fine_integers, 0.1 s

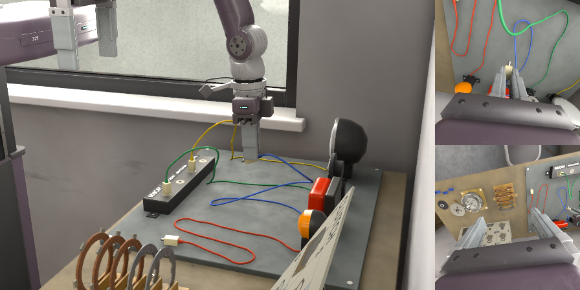R 356 -236 393, 0 0 -100, 0 100 0, 94. L 512 84 144, 6 -1 -100, -6 100 -2, 14. Base. Camera 801 -902 531, -33 88 -34, 94 34 -1
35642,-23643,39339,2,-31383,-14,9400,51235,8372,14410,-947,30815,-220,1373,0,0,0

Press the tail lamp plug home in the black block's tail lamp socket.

35628,-23638,39356,1,-31389,-2,9400,50694,10277,19404,-1033,29548,-531,0,2,2,-1
